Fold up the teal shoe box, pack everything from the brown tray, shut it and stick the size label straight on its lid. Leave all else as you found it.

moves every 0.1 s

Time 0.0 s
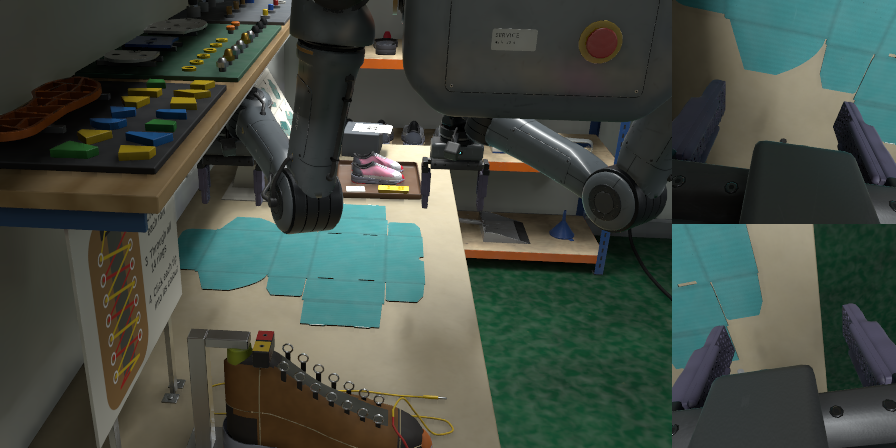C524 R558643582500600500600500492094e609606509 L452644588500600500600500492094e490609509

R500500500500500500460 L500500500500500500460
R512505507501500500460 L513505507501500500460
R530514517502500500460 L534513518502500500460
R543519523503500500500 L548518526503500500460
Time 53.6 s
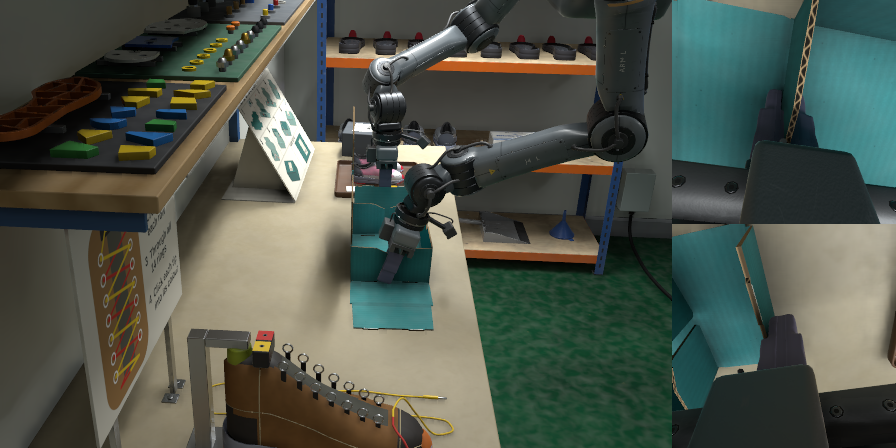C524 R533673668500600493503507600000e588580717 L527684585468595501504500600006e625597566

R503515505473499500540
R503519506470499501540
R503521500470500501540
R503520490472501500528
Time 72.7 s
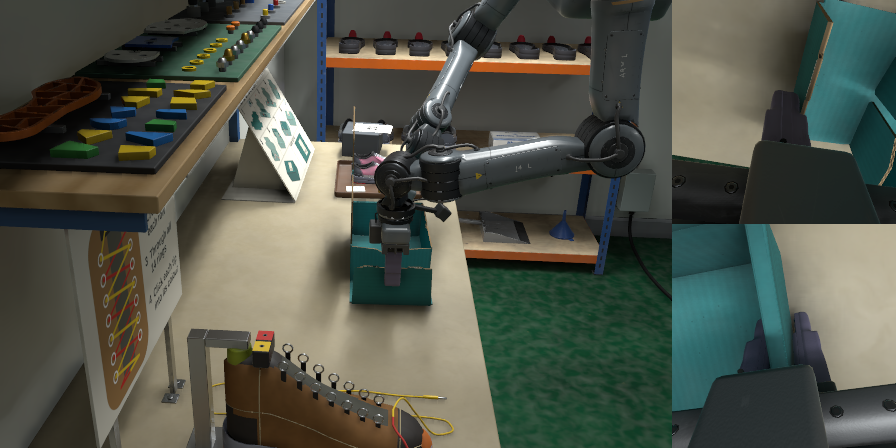C524 R528682641457590501503501600019e585584709 L529672558500600500503500600000e617600550

Le490500490
Le490500490
Le489500490
Le487499488
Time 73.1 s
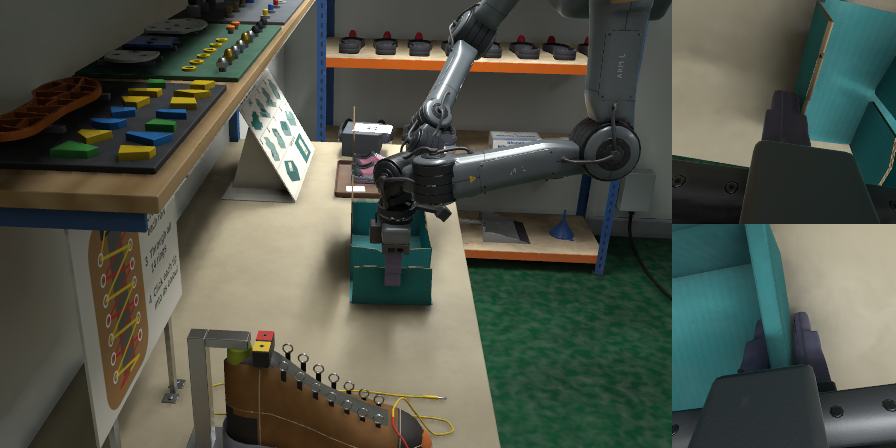C524 R528682641457590501503501600019e585584709 L529672558500600500503500600000e612599545

Le486498486
Le485497483
Le483496480
Le482495477
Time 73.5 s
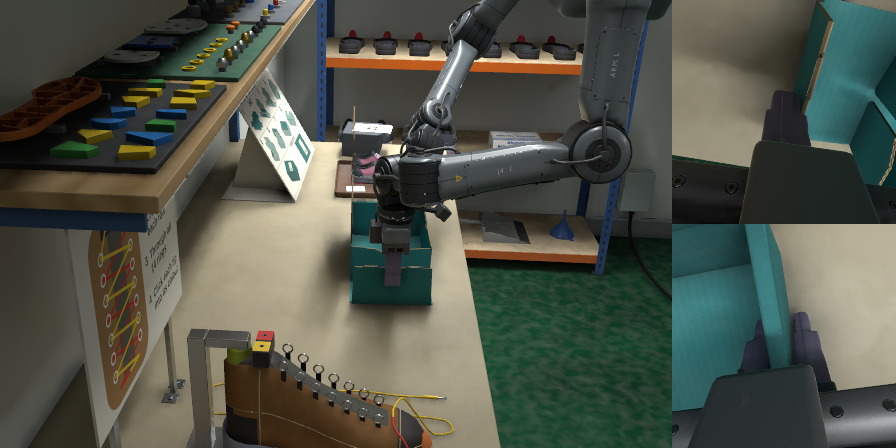C524 R528682641457590501503501600019e585583709 L529672558500600500503500600000e606598537

Le481493474
Le480490472
Le478488470
L500504499507500499540e485488472
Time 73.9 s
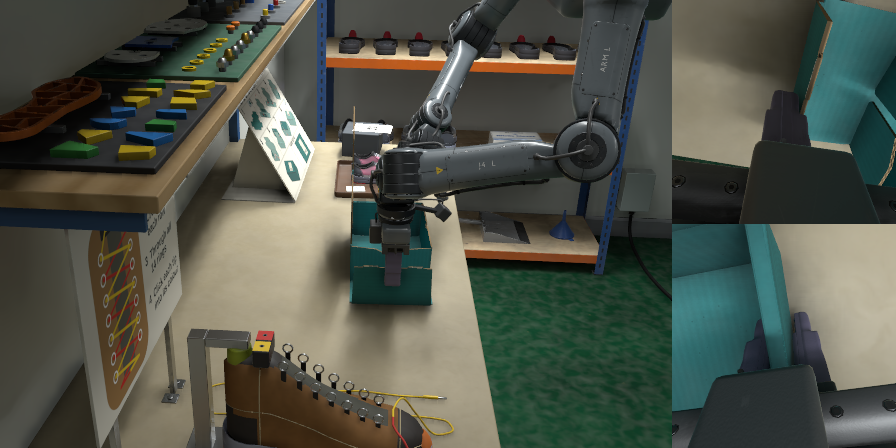C524 R528682641457590501503501600019e585583709 L529672558500600500503500600000e597594524

L500510497519500499540e499490478
L500514496527500499540
L501518495530500499540
L501521500530499499540
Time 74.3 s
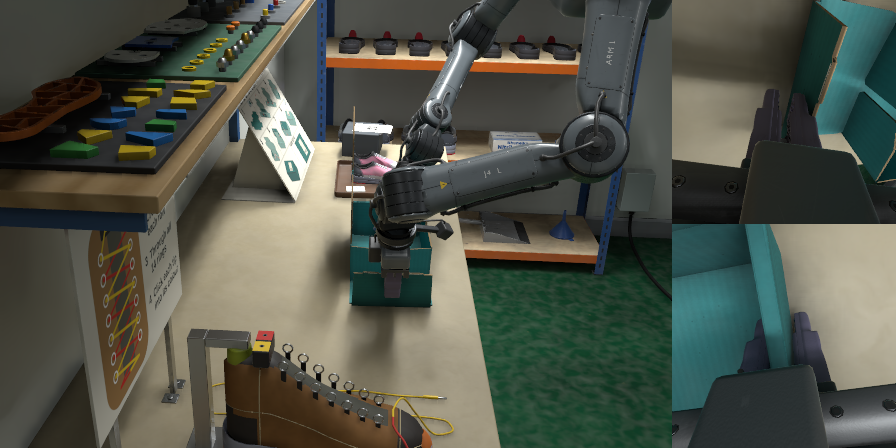C524 R528682641457590500503501600019e585583709 L528675554502594535503465594018e597590516

L502520509528499499528
L500508512526500500500
L500501516524500500500
L500499520518499500500e476496505
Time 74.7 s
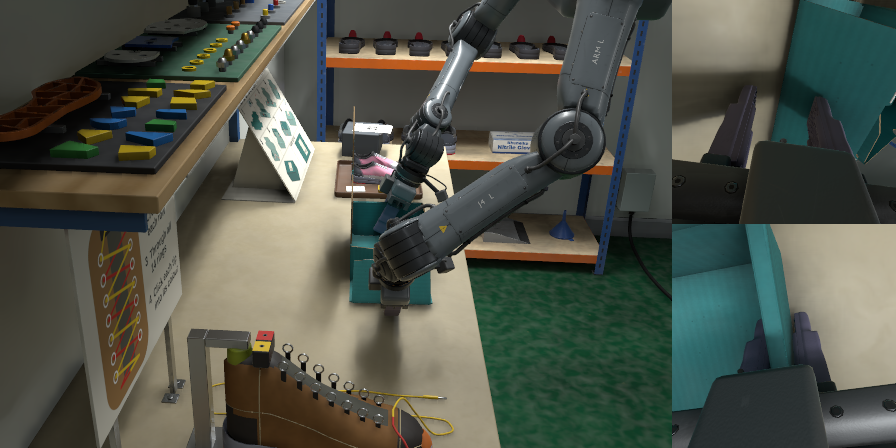C524 R528682641457590501503501600019e585583709 L529680560503572569502431572045e586589519

L500500520508499500500
L500499516
L501497513
L501490509
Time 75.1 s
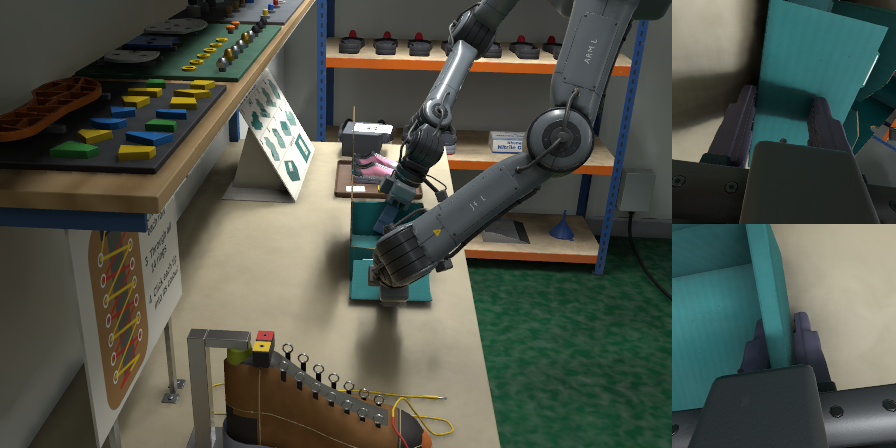C524 R528682641457590501503501600019e585583709 L529679567502567574502426567046e585590520

L501481511e515501494
L501477514e515498488
L501477517499500500500e513498487
L502479520497500500500e512500493
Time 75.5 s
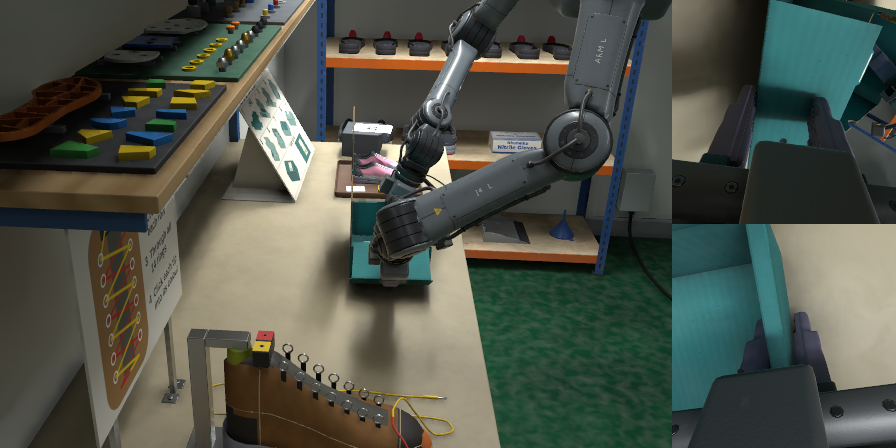C524 R528682641457590501503501600019e585583709 L529670572502568573502427568046e592589516

L502483522494500500500e509499495
L502490523490500500500e504499497
L501496523487500500500
L501500521484500500500
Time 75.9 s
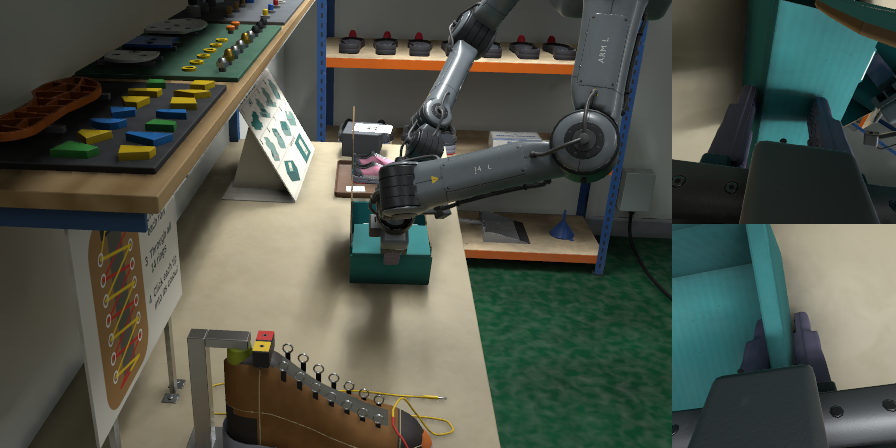C524 R528682641457590501503501600019e585583709 L530665582502578563502437578046e594589515

L501503518480500501500
L499509513476499505500
L497515507473497511500
L496517504474496515500
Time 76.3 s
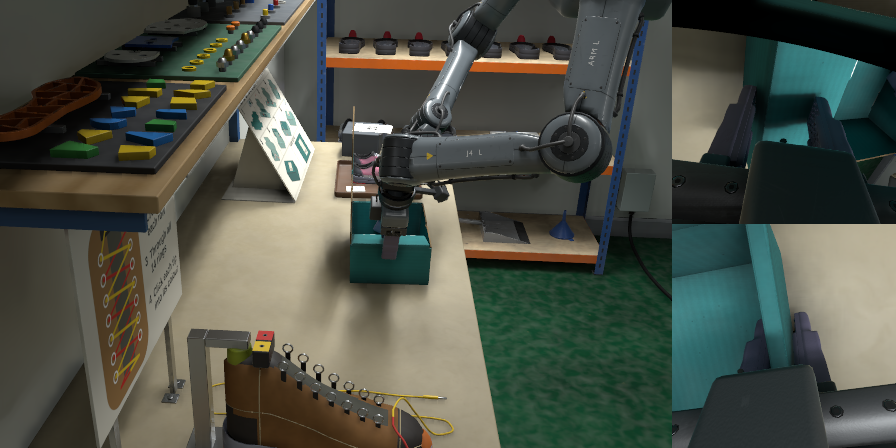C524 R528682641457590501503501600019e585583709 L529668589494595532504468595046e593592521

L495516502478496517500e499497493
L495516500481497517500e487491486
L494515500487498518500e478488485
L494515500494498520500
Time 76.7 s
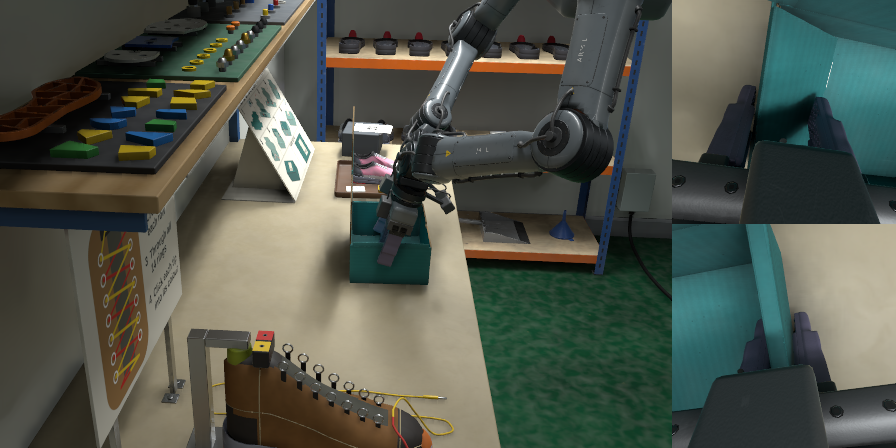C524 R528682641457590501503501600019e585583709 L526674589468595504503497600046e588589517

L495514496498499516500
L498512491499500508500
L499510488
hold
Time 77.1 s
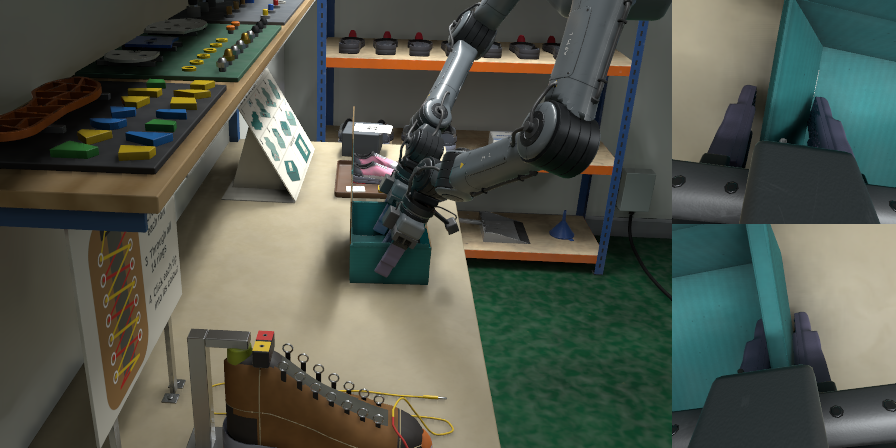C524 R528682641457590501503501600019e585584709 L525679587455589501503500600046e584586514

L499502495500500500500
hold
hold
L499504494499500500460
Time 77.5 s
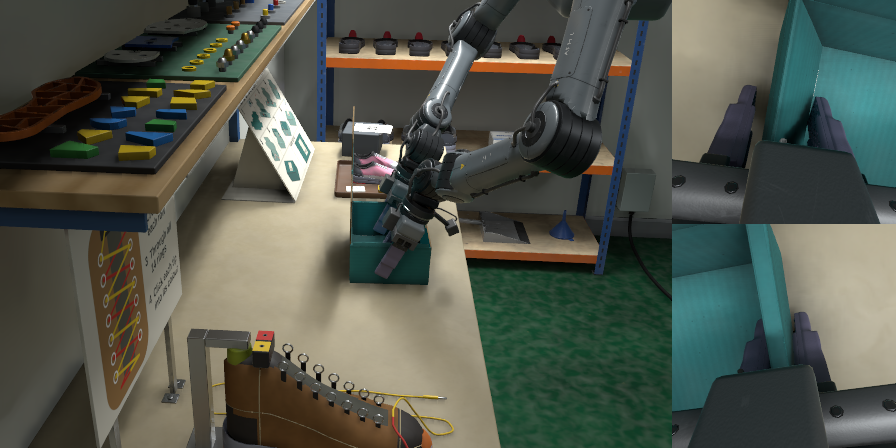C524 R528682641457590501503500600019e585584709 L525679587455589502503499600046e584586514

L499506492499500500460
L500505492499500500460
L500504492498500500460
hold
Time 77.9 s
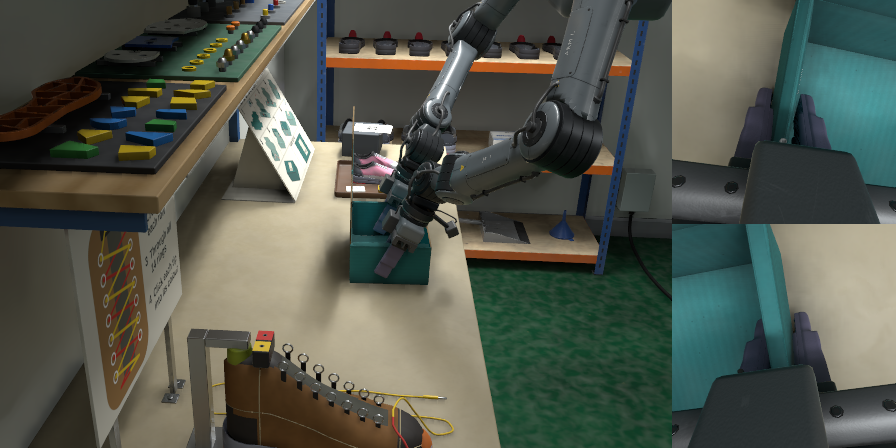C524 R528682641457590501503500600019e585583709 L525680586455589502503499600016e584586514

L500504498
hold
hold
L500504499
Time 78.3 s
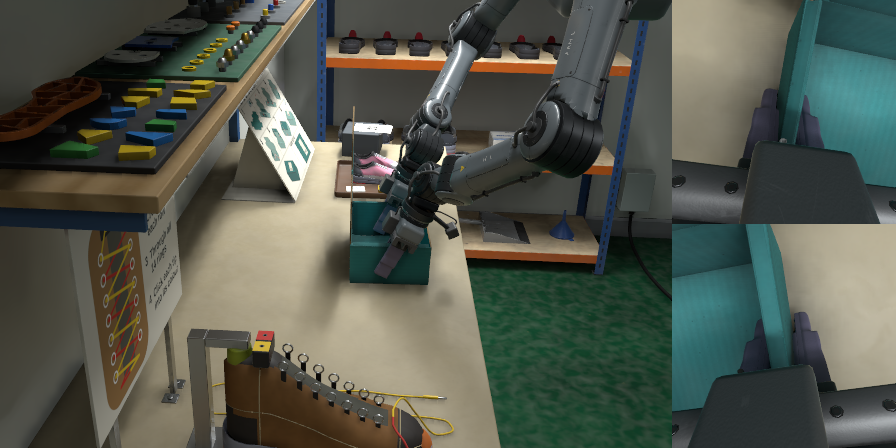C524 R528682641457590501503501600019e585583709 L525680585455589502503500600013e584586513

L500504499
hold
hold
hold
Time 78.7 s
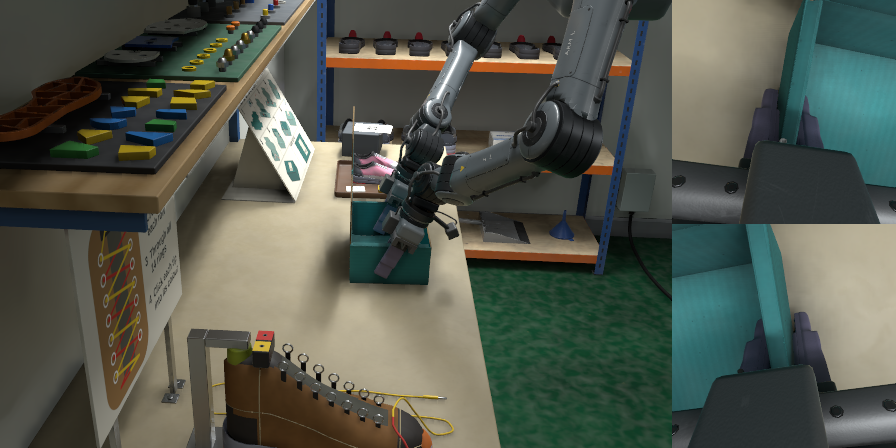C524 R528682641457590501503501600019e585583709 L525680585455589502504500600012e584586514

L500505499
hold
hold
hold
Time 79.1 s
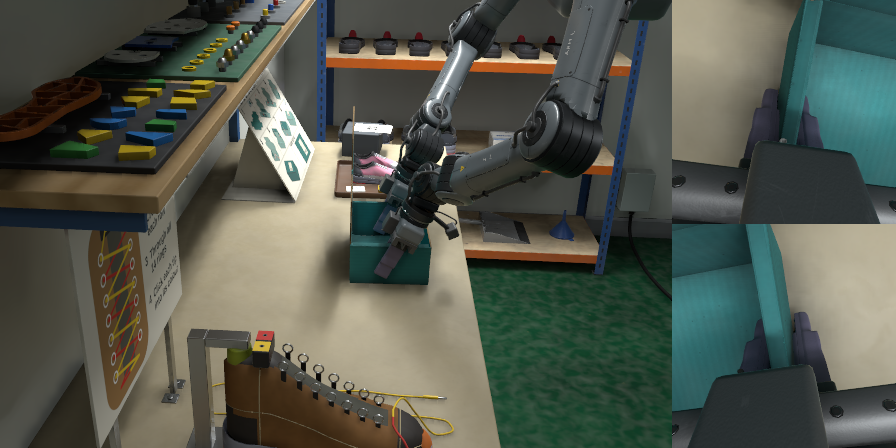C524 R528682641457590501503501600019e585583709 L525680585455589502504500600012e584586514

L500506500
hold
hold
hold
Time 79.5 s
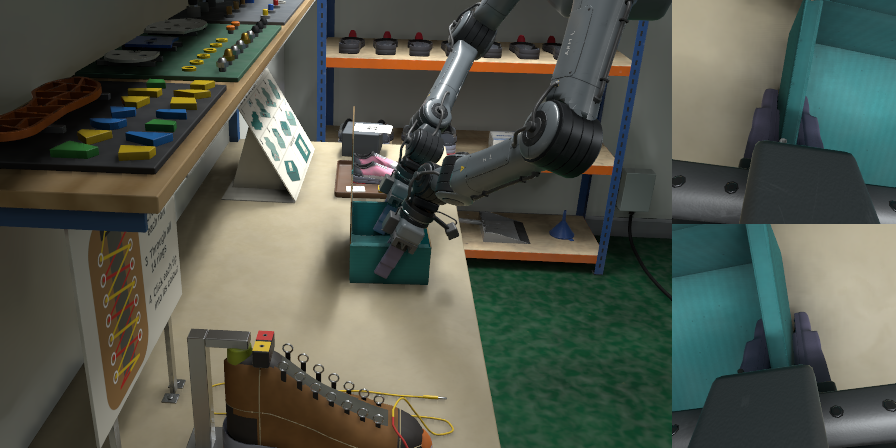C524 R528682641457590501503501600019e585583709 L525680585455589502504500600012e584586514

hold
hold
L500506500500499500506
hold
hold
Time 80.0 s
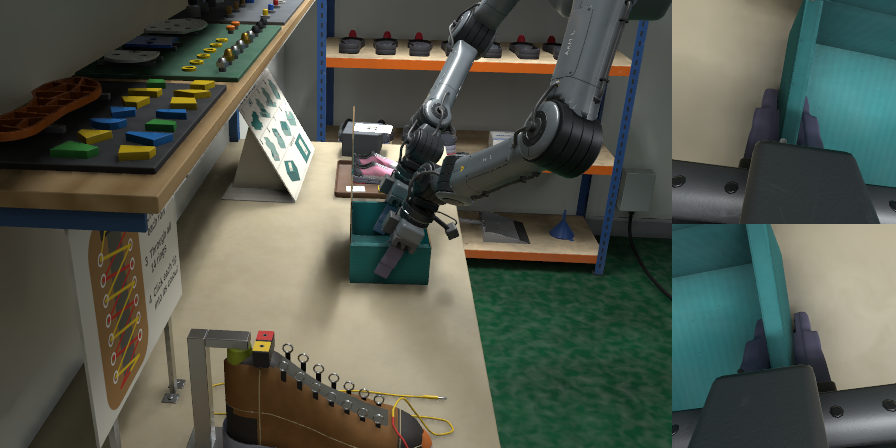C524 R528682641457590501503501600019e585583709 L525680585455589502503500600012e584586514

hold
hold
hold
L500509500
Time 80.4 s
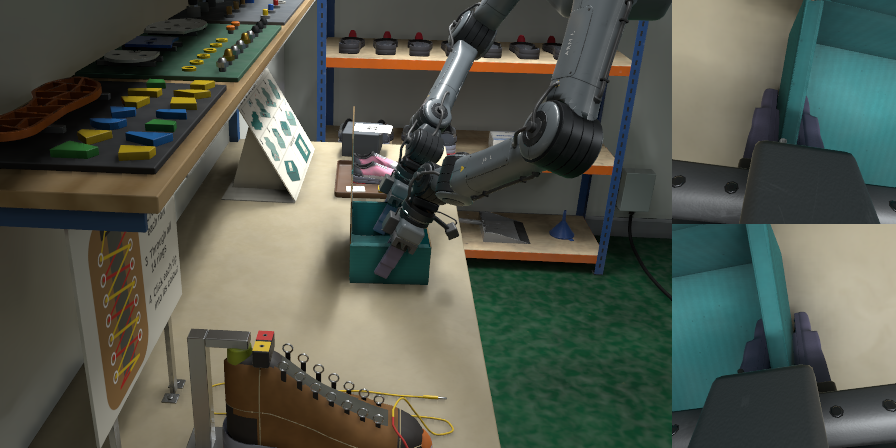C524 R528682641457590501503501600019e585583709 L525680585455589502503500600013e584586514

L500511500
L500513500
L500515500500500500506
L500517500
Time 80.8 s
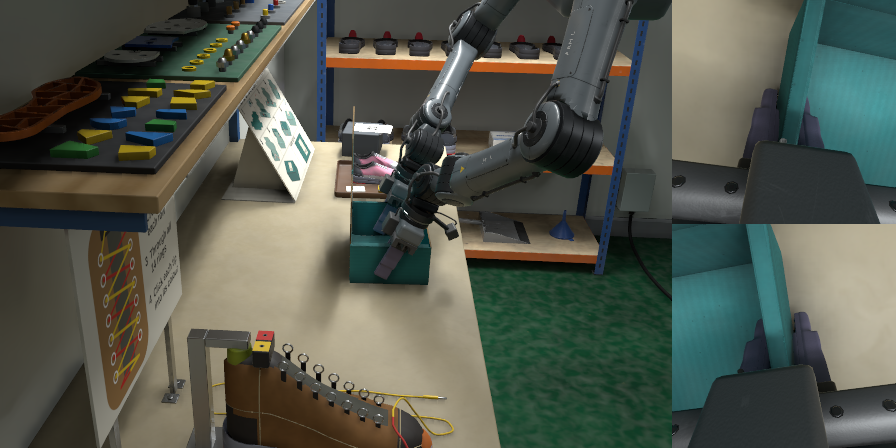C524 R528682641457590500503501600019e585583709 L525681585455589502503500600013e584586514

L500518499
hold
hold
L500515500500500502500
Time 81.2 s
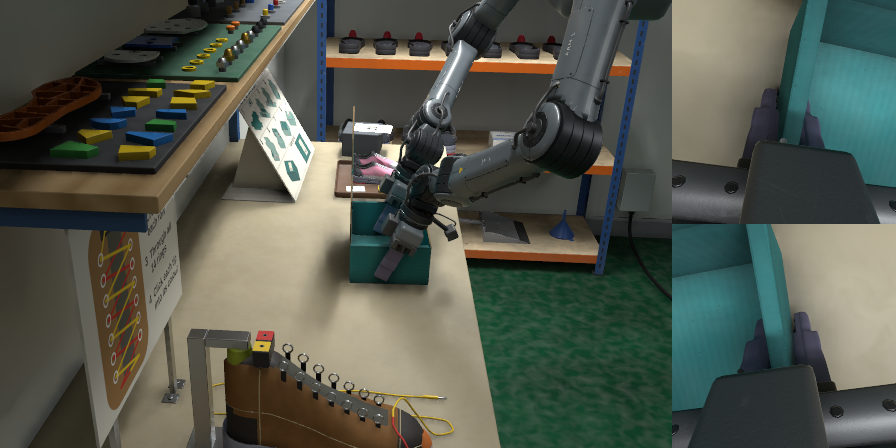C524 R528682641457590500503501600019e585583709 L525682585456590501503500600013e584587515

hold
hold
hold
L500515499500500502510
L500514499500500502506
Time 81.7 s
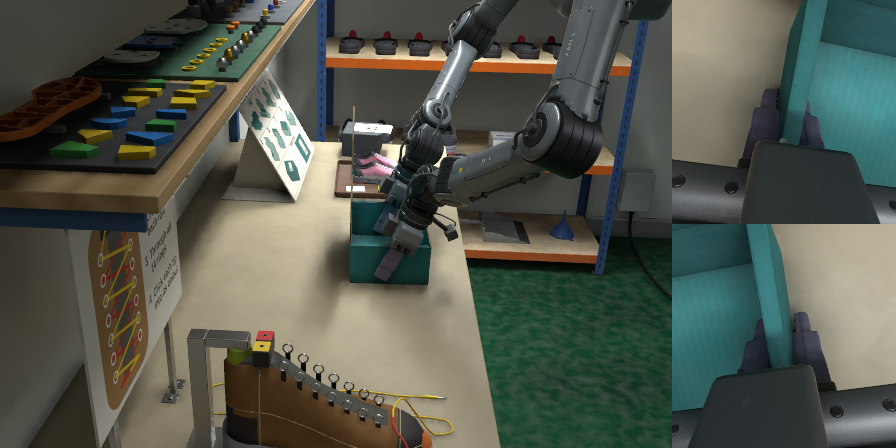C524 R528682641457590500503501600019e585583709 L525682585457590501503500600013e584587515

hold
hold
hold
hold
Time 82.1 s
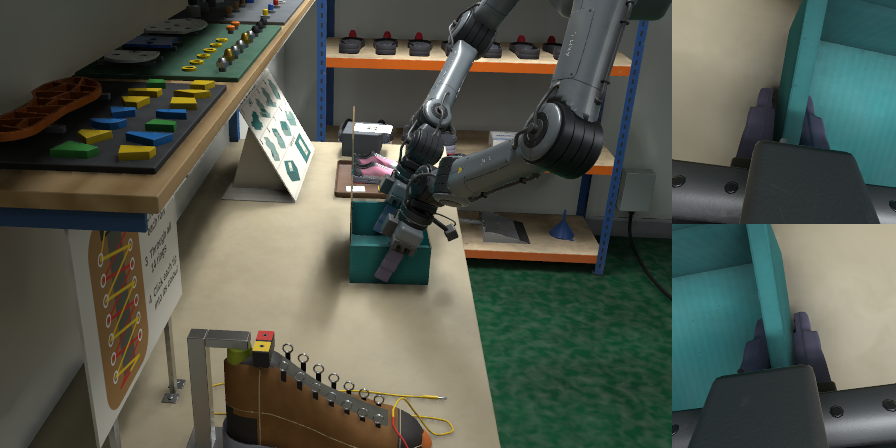C524 R528682641457590500503501600019e585583709 L525682585457590502503499600019e585587515

R501504502 L499514499
R501493502
R507477502
R517460501e505491521
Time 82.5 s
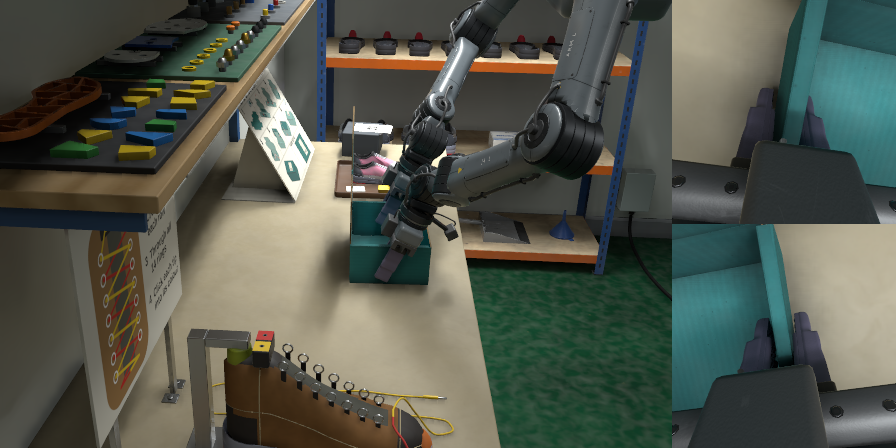C524 R530675641456590501503500600019e586583712 L525682585458591502503499600019e585587515

R524453501e509490524
R525451501e514493521
R520462501
R510483501
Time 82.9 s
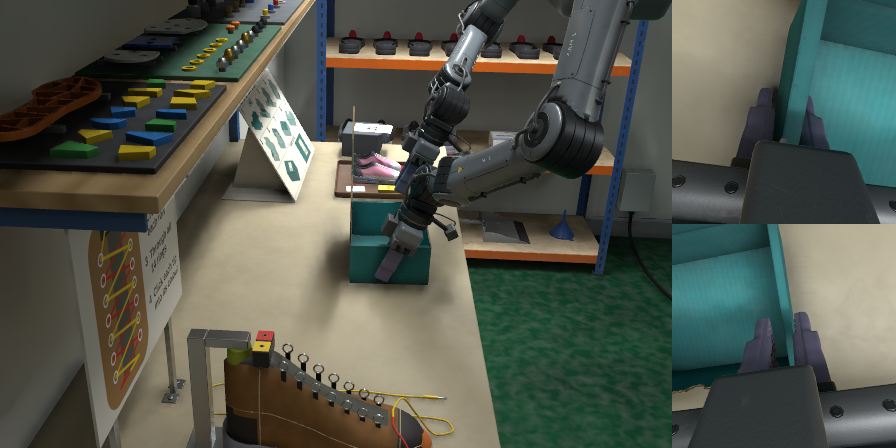C524 R539656641455589501503500600019e592580721 L525682585458591502503499600019e585587515

hold
hold
R501500502
R501500502
hold
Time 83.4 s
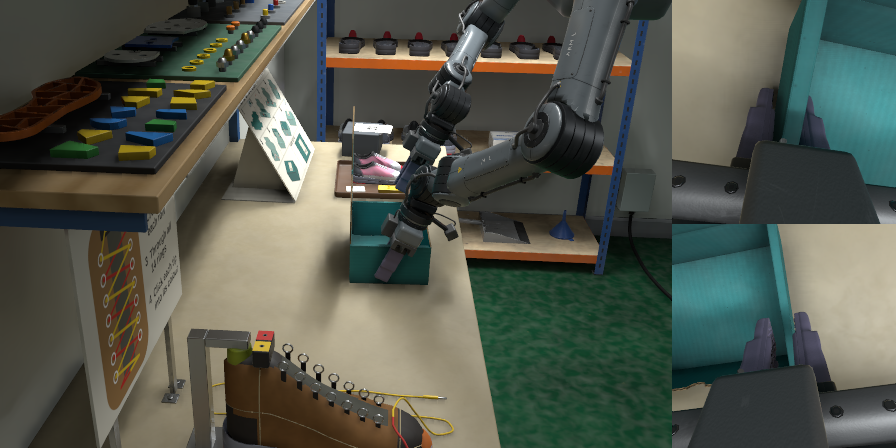C524 R539656641455589502503500600019e592580721 L525682585458591502503499600019e585587515

R499499499
R497497497500500501500e502504497
R495494495501499502500e504506495
R494492494e507508493
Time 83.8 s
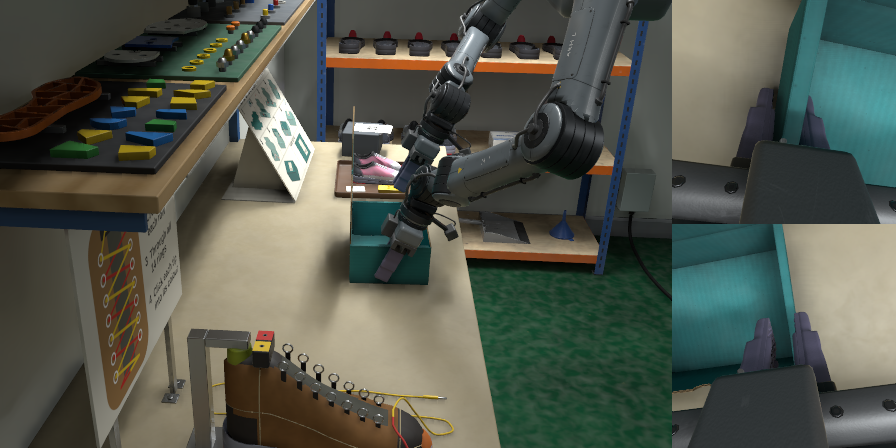C524 R537655639454589502502499600019e593581720 L525682585458591502503499600019e585587515

R492490493501499501500e509509491
R491489494502499501500e512511489
R491488496502500500500e514512487
R492488500502501499500e516513487
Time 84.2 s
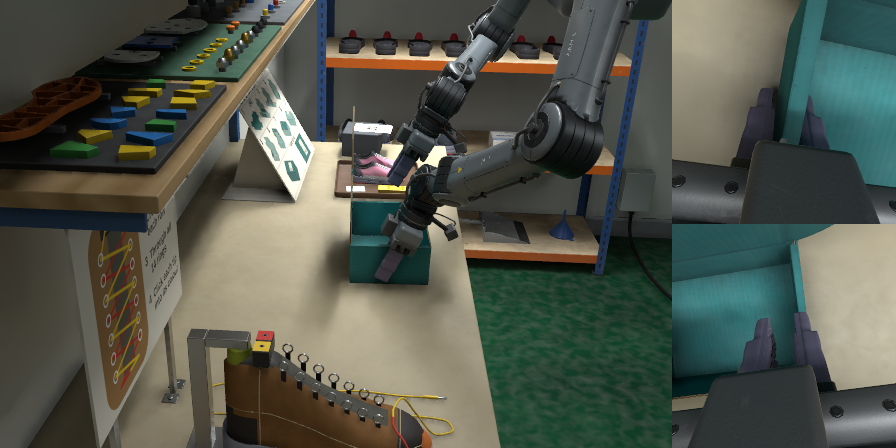C524 R533650636453588503502497600019e599586715 L525682585458591502503499600019e585587515

R493489505503501498500e518513486
R497492510504501496500e520513485
R501495514503501494500e521512484
R505498517503501492500e522511484
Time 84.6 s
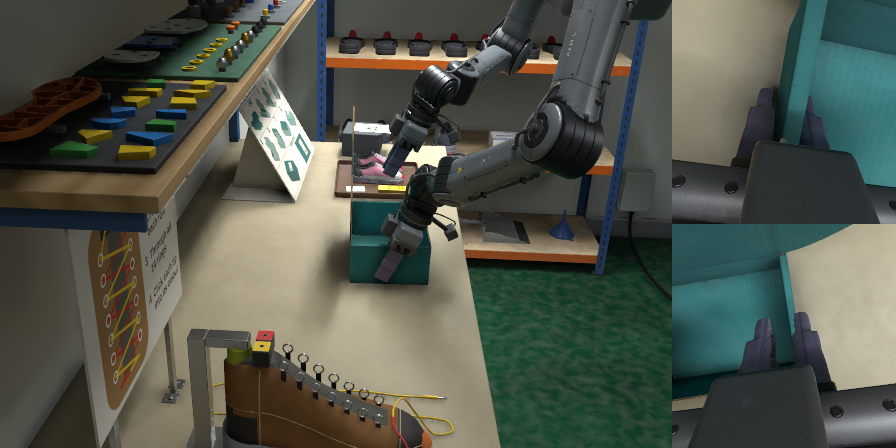C524 R532646640459591507503493600019e609593707 L525682585458591502503499600019e585587515

R510502521502502490500e522509484
R515505522501502489500e523508484
R520507522500501488500e523506485
R523508522499500488500e523505486
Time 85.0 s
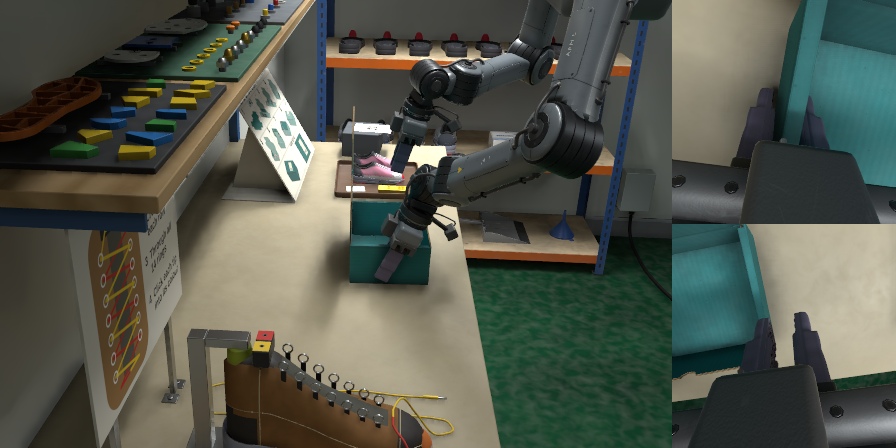C524 R537647648473596509504492600019e620596699 L525682585458591502503499600019e585587515

R524509521498500488500e521504488
R525510518497501489500e519503489
R525509515497501490500e517501490
R523508513497500492500e515500493
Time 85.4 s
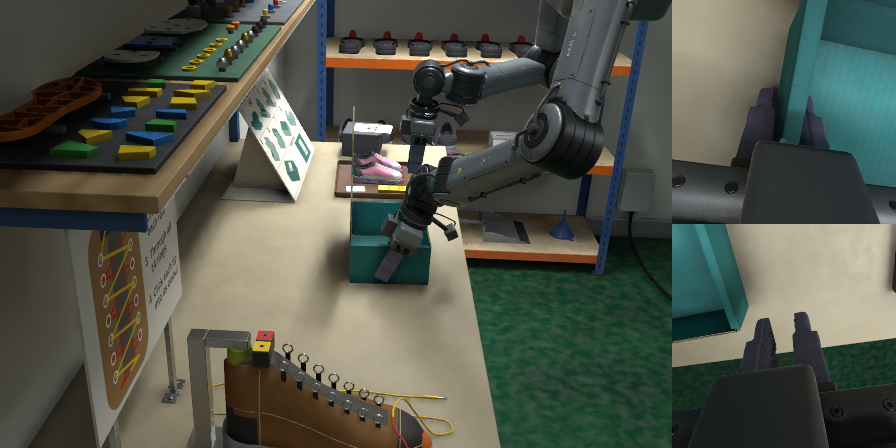C524 R549652656492600504503496600019e630598693 L525682585458591502503499600019e585587515

R519506511497500494500e512500494
R515505508498500495500
R510503505499500496500
R506502503
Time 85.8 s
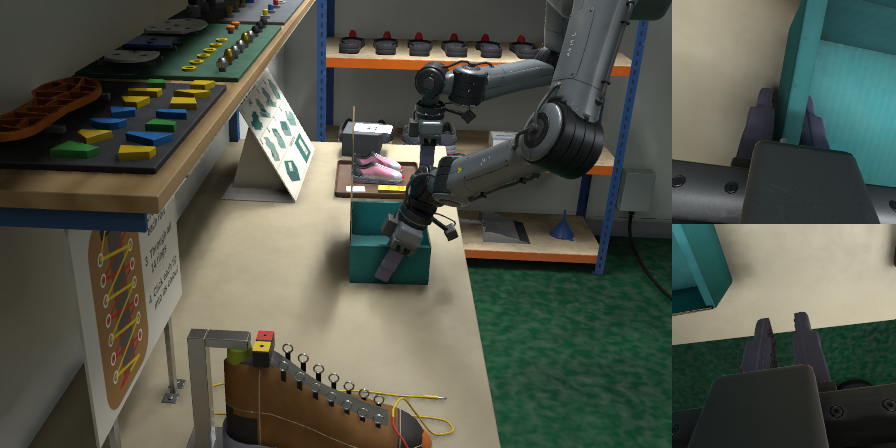C524 R556654659500600500503500600019e635598691 L525682585458591502503499600019e585587515

hold
hold
hold
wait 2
R500500502
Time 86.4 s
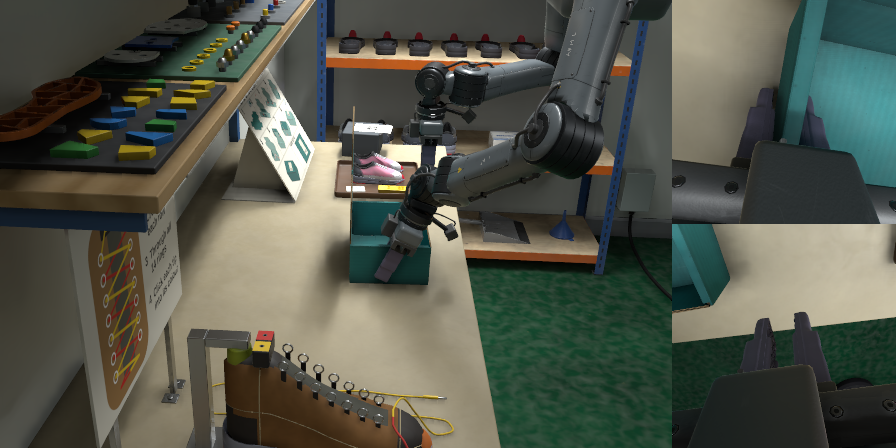C524 R556654660500600500503500600019e635598691 L525682585458591502503499600019e585587515

hold
R500500501
hold
hold
R498499528500500500540
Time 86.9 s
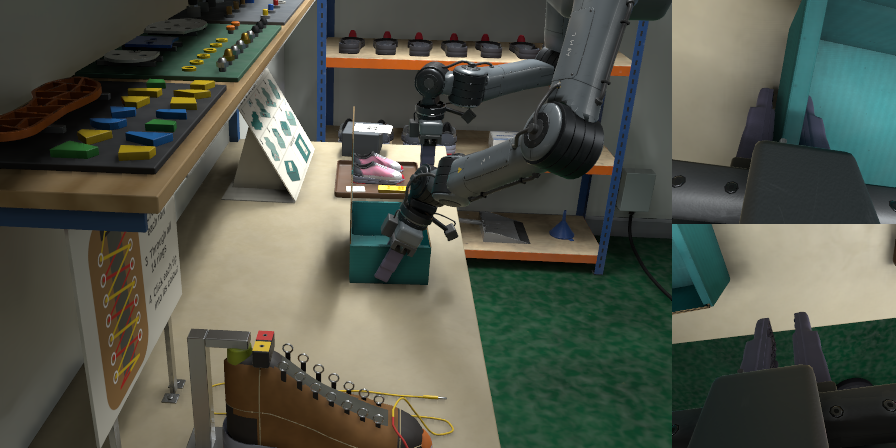C524 R556654661500600500503500600019e635598691 L525682585458591502503499600019e585587515

R496498554500500500540 L499512498
R496498563500500500540 L499506498
R496498562500500500540 L500497499
R496498563500500500540e496501490 L505484499e497493490
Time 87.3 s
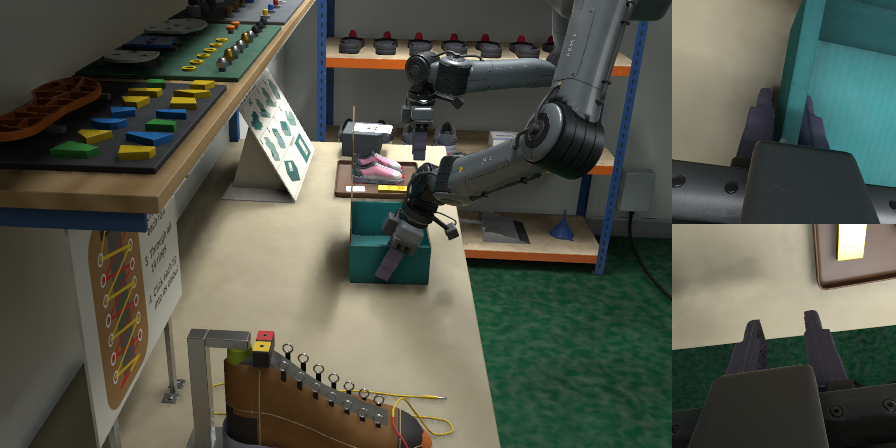C524 R554653688500600499503501600042e639598685 L526680585457590502503500600019e585587514

R495498562501500500540 L510472500
R494498562501500500540 L513464498
R495498562500500500531 L518462499
R495498562 L520462499
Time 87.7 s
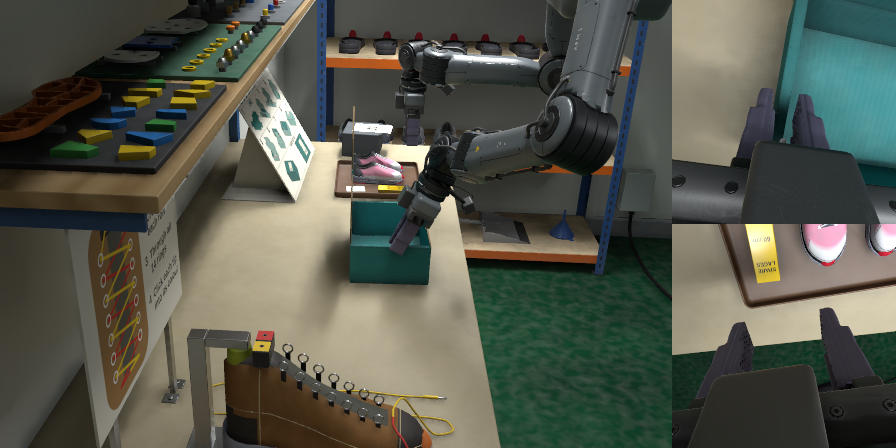C524 R552652716500600499504501600059e632599682 L533664585455589502503500600019e586582506

R495498558 L518464499
R497499536 L510478499
R499500512
L500500499
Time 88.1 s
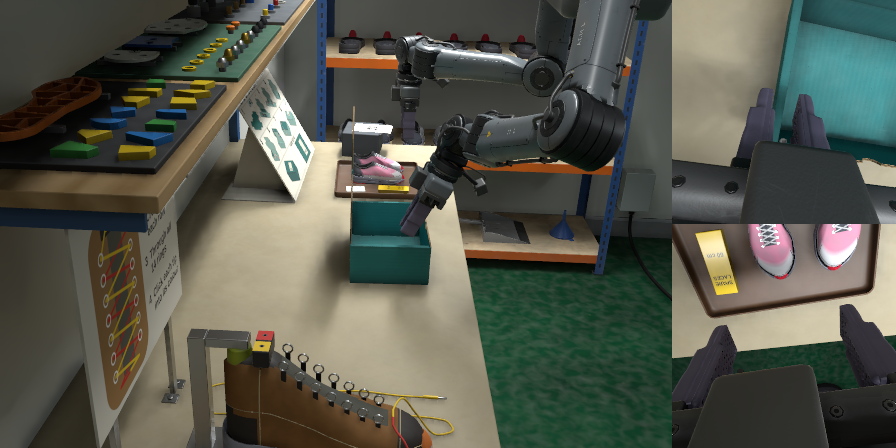C524 R551651728500600499503501600090e625600684 L537657585455589501503500600019e587579502

hold
hold
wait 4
R499501499
L499501501
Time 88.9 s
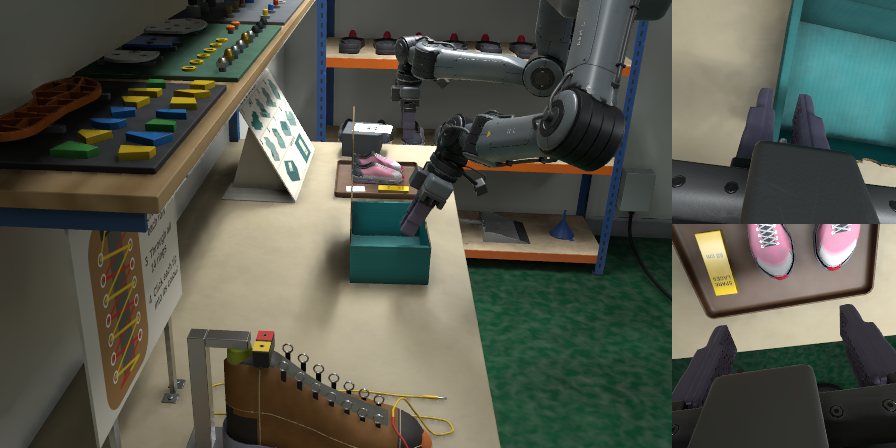C524 R551651728500600499503501600090e625600684 L537656585455589501503500600019e586579502

hold
L500500500
hold
hold
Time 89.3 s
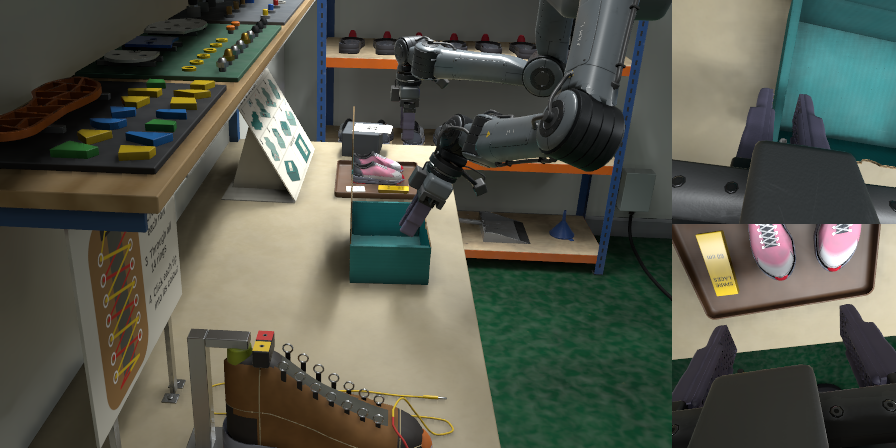C524 R551652728500600499503501600090e625600684 L537657585455589501503500600019e586579502

L499500501
L497498503
L495494506499501501500e502505505
L494492508e507508509
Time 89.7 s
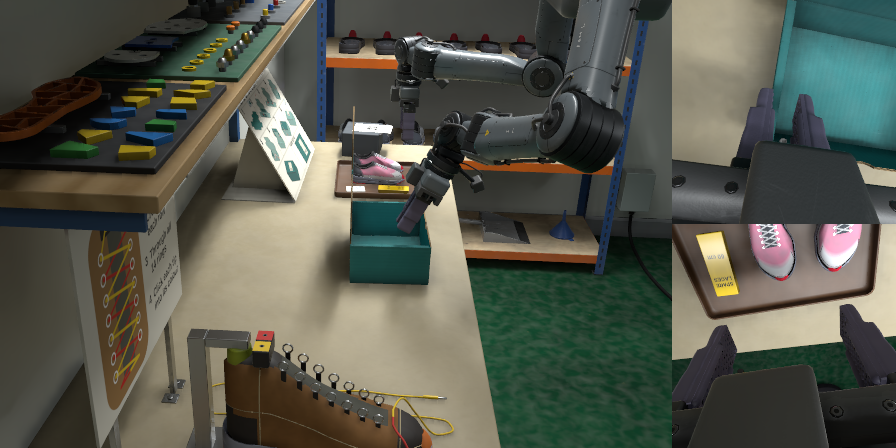C524 R551652728500600499503501600090e625600684 L535655587454589501504501600019e587580503

L493490508498501500500e511512512
L491489506e514514514
L491489503497500498500e517515516
L492490499497500497500e520515518
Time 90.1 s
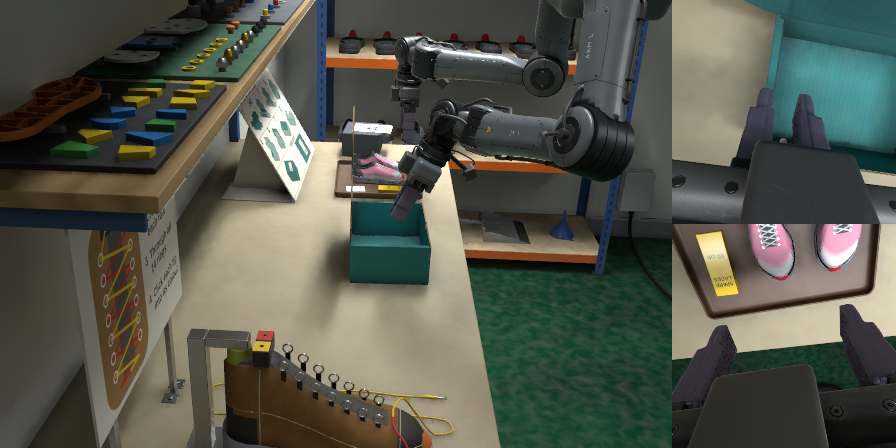C524 R551652728500600499503501600090e625600684 L532651589456590499505504600019e594586509

L495491495497500495500e523515520
L500494489497499493500e525514521
L504497484497499491500e526511521
L509501480498499490500e527509520
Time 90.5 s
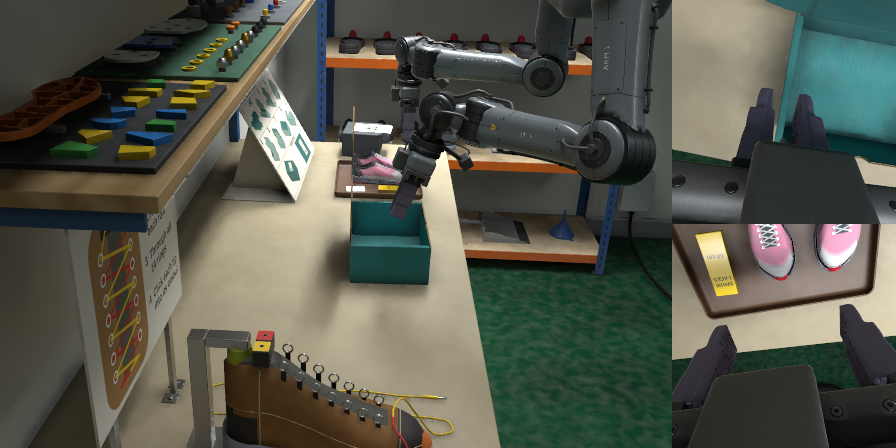C524 R551651728500600499503501600090e625599684 L532648583468594495504507600019e606592519

L515504477499499489500e527508520
L520507476500499488500e527506519
L523508477501499488500e526503517
L525508478502499488500e524501515
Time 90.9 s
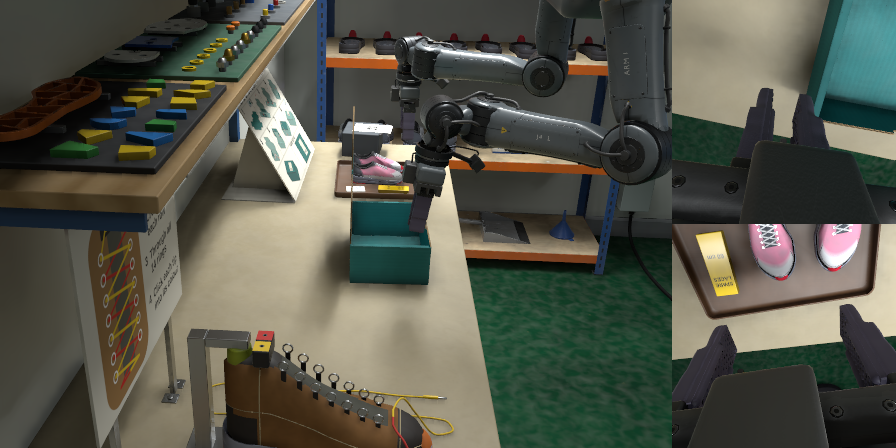C524 R551652728500600499503501600090e625600684 L542651573486599496504505600019e620595528

L525508480502499489500e521500513
L523508484502499491500e517499510
L519506487502499493500e513499507
L515504491502500495500e510499505
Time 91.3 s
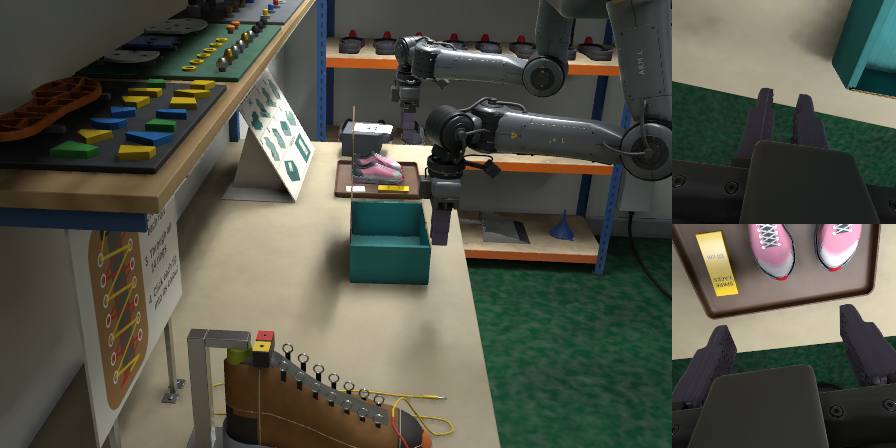C524 R551652728500600499503501600090e625600684 L550653566498600499503501600019e629595534

L509502494
L503501498500500499500
hold
hold
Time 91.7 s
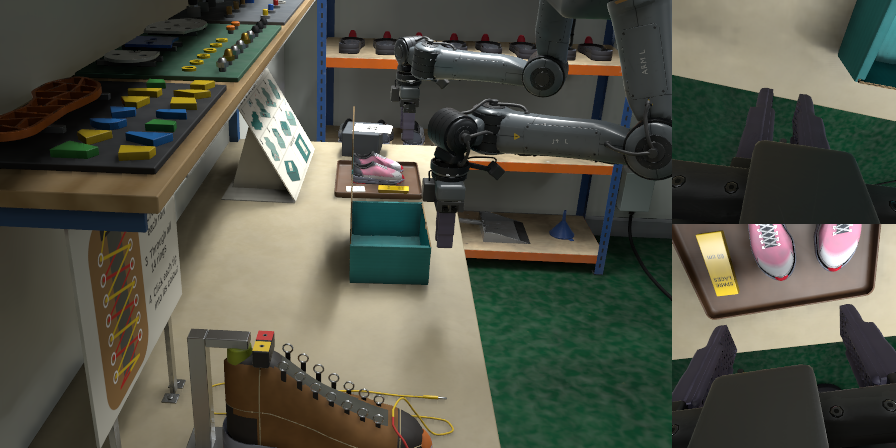C524 R551652728500600499503501600090e625600684 L553654565500600500503500600019e631595535

hold
R497510487500501500460
R493521474501502500460 L500500500
R492525467500502500460
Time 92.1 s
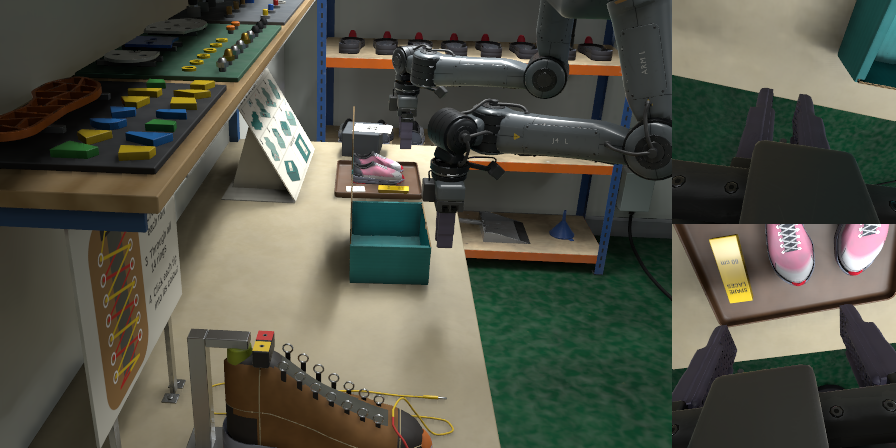C524 R549658721500600500505500600090e625600681 L553654565500600500503500600019e631595535

R492524469500502501500
R492523470501502501500
R493522471501502500471
R496513482
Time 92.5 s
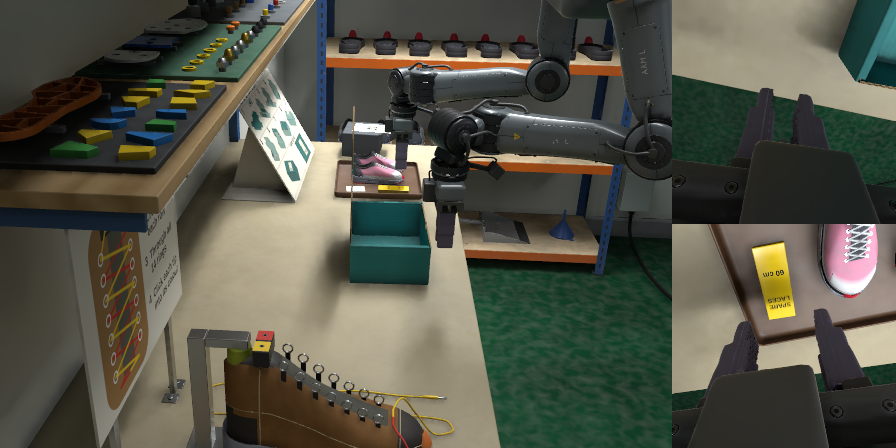C524 R545667708500600501508499600050e623600673 L553654565500600500503500600019e631595535

R498504495
hold
hold
hold
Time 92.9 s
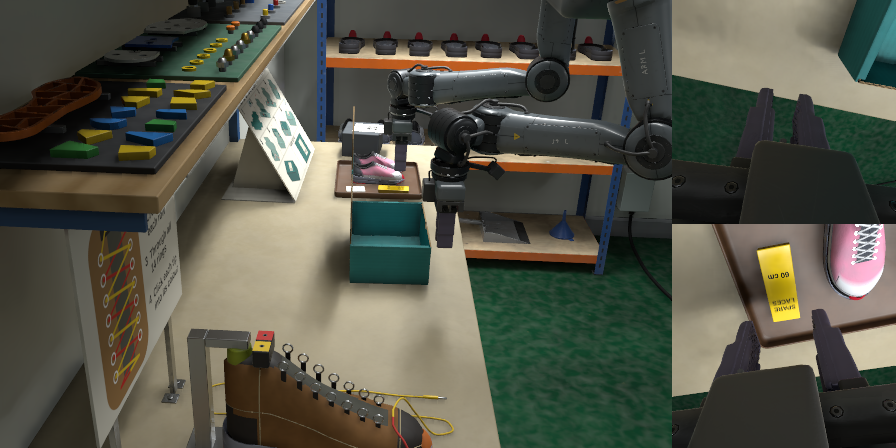C524 R545668708500600501508499600047e623600672 L553654565500600500503500600019e631595535

hold
hold
R500519501499501500500
R500538501e477497475
R500540498
